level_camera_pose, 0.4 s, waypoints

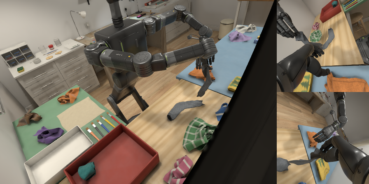R 307 549 815, 26 96 10, 10 -13 99, 0, tips 17 45 122, 21 60 125, 4 56 124, -13 54 122, -28 56 109. L 323 651 985, -3 100 -7, 39 7 92, 60, tips 15 -9 124, 21 -84 125, 4 -84 125, -13 -85 122, -28 -87 109. Base. Camera 1619, -11 64 76, 99 17 0
R577637454526596510510487599000t500500500i500500500m500500500r500500500l500500500 L581663496497600493539507592060t500500500i500500500m500500500r500500500l500500500 B500500500

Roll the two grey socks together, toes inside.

R577638453517597520526476594000t500507497i499492497m500499499r500501500l500501500
